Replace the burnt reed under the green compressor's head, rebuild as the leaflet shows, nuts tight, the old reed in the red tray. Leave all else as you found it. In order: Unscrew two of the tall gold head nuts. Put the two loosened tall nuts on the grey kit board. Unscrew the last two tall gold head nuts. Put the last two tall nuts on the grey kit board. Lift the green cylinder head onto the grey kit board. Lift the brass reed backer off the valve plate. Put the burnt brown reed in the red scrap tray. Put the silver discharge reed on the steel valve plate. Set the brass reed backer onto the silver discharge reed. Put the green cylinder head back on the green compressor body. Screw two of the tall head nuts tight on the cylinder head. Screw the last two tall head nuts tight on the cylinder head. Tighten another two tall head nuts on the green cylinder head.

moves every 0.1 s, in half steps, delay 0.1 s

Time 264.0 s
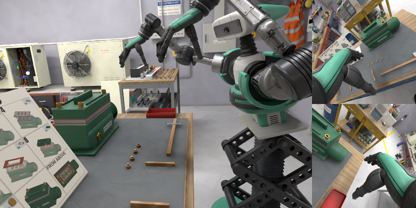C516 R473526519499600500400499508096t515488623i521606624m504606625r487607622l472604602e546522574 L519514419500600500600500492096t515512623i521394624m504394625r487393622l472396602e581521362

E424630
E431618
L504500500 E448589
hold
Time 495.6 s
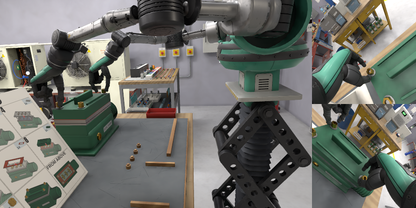C516 R442544470501600500400501496014t515526624i515566625m507543574r490540566l479539559e523500536 L413546424500600500596500472015t515475625i516434625m506457574r490460566l478461559e505486369

R513498532t499500500 L522498527t501500500e502490500
R502498540500498500500 L514498538
R496500541 L510500539500498498500
R478502529i499494499 L489500534i501504499
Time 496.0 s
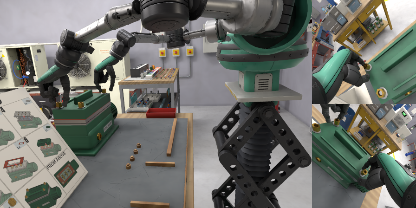C516 R446544474500600500400500494015t515528624i516571626m507543574r490540566l479539559e526499541 L417546426499600500596501473014t514472624i515430626m506457574r490460566l478461559e506483366

R459500508i500493499 L463498524i501506499
R467500485500498500500i500498500 L465498497t501500500i500502500
R489500469 L482502474500498500500
R500500462 L488502459
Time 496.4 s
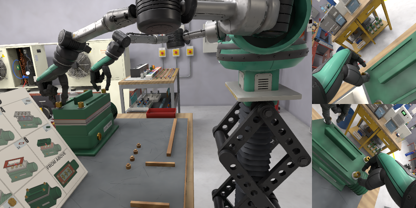C516 R440544478501600500400501494012t515527624i515566625m507543574r490540566l479539559e525499539 L413546432500600500596500473012t514473624i516434625m506457574r490460566l478461559e503485373

R504498459500498500500 L488502457t495499500
R524500470t506504500 L510502460500498502500t492497500
R541500490t505505499 L536502472t492493499e521482450
R533502515500500500500t501502500 L537500503t498497499
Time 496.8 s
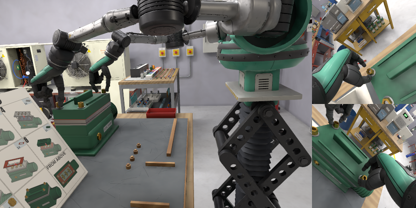C516 R441544471501600500400501493015t513525625i515566625m507543574r490540566l479539559e523500536 L412546425500600500597500474017t517477625i515434625m506457574r490460566l478461559e505486369

R511498533498498500500t499500500 L520498527500498500500t501499500
R500498540 L512498541
R496500543e514494524 L510500539t502501500
R476502530502500500500e500492502 L487500534
